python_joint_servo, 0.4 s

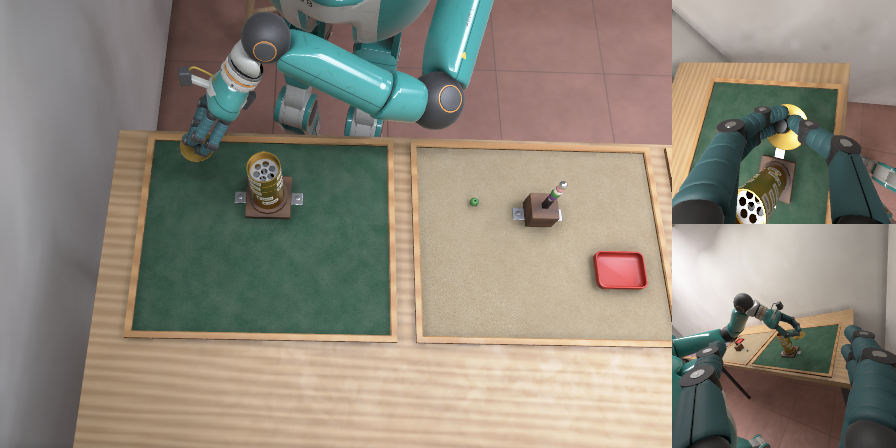R joints -10 36 74 136 -52 76 -99, 250 -360 314, 72 69 -7, 64 -70 -33, 126, tips 0 -75 146, 12 74 147, -12 74 147. L joints 79 18 -46 100 -132 86 -83, 489 -139 162, 41 -46 -78, -90 -35 -27, 5, tips 0 12 145, 12 -3 145, -12 -16 147. Torso joints 469. Base. Camera 928 184 1122, -34 -5 -94, -25 97 3
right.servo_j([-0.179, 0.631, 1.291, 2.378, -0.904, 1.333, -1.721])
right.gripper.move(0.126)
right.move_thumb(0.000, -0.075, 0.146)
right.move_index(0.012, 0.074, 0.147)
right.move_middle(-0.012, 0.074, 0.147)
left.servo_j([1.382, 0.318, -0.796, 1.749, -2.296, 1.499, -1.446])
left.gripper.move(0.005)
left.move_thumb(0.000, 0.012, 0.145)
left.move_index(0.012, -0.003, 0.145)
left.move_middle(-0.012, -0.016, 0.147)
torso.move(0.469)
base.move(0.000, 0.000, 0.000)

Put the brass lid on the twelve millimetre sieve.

left.servo_j([1.352, 0.456, -0.727, 1.832, -2.200, 1.516, -1.502])
left.gripper.move(0.000)
left.move_thumb(0.000, 0.007, 0.143)
left.move_middle(-0.012, -0.008, 0.144)
